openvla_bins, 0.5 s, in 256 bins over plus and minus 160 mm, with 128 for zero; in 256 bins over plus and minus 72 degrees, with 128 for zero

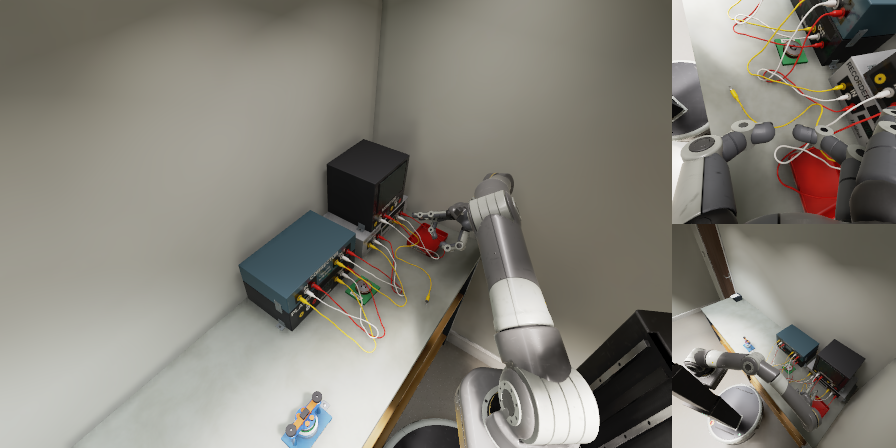R 367 65 1224, -64 70 33, -49 -70 52, 21, tips 0 -23 158, 30 123 158, 0 21 160, -30 124 157. Base. Camera 1017, -1 -75 -67

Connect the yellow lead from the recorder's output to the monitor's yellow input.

119 203 102 124 91 89 35 128 128 128 128 128 128 128 128 128 128 128 128 128 128 128
